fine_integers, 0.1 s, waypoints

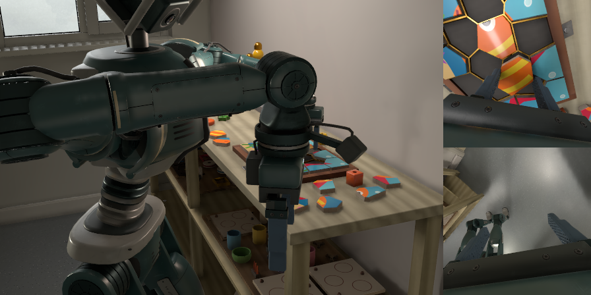R 357 -394 260, 0 0 -100, 0 -100 0, 110. L 337 544 62, 1 -1 -100, 99 -16 1, 61. Base. Camera 411 -993 597, -20 92 -33, 98 20 -3
35726,-39361,26004,-31415,15,4,11000,33746,54440,6239,23798,20297,95,6118,0,0,0

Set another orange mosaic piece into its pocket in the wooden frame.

35715,-39366,26001,-31414,10,6,11000,33685,54547,5376,23710,20382,81,5790,-15,65,7
